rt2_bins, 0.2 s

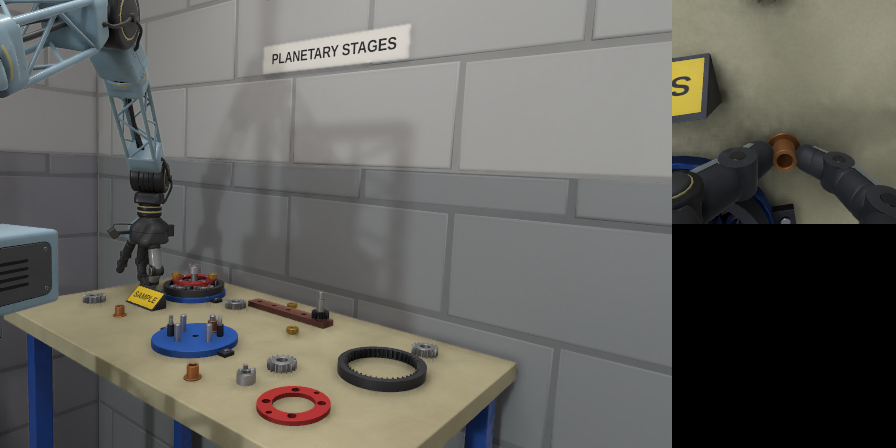R 819 288 27, 3 4 -100, 51 86 5, 14, tips 0 -19 176, 30 122 159, 0 18 178, -30 123 159. Base. Camera -239 -569 348, 94 31 -11, 32 -95 5

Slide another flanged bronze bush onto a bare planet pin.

0 128 128 128 128 128 128 254 128 132 126 128 126 129 128 122 125 128 125 130 128 128 128
